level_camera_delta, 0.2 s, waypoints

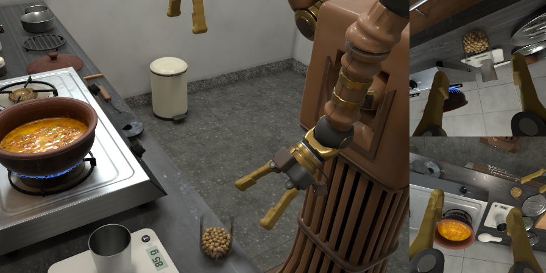R -33 270 815, 0 100 0, 50 0 -87, 100. L 109 564 587, -71 65 -27, 35 0 -94, 100. Camera 670, 1 57 82, 100 -2 0

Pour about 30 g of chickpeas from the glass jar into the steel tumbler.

R500500500 L497506500500500501500
